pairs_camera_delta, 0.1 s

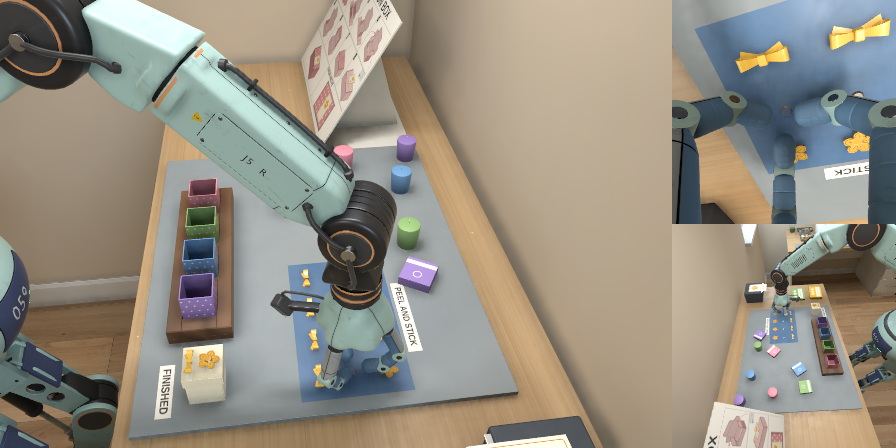R 23 192 773, 0 76 65, 60 -52 61, 21, tips 0 -18 133, 16 8 133, -16 9 133. Base. Camera 673, 1 -75 -66

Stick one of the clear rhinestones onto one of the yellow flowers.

position x=+0 y=+0 z=+1 rotation rx=+0.1 ry=-4.5 rz=-3.9 grip=-1 thumb thumb_x=+0 thumb_y=+0 thumb_z=+0 index index_x=-1 index_y=+0 index_z=+0 middle middle_x=+0 middle_y=+0 middle_z=+0 | base forward=+0 left=+0 turn_left=+0.0
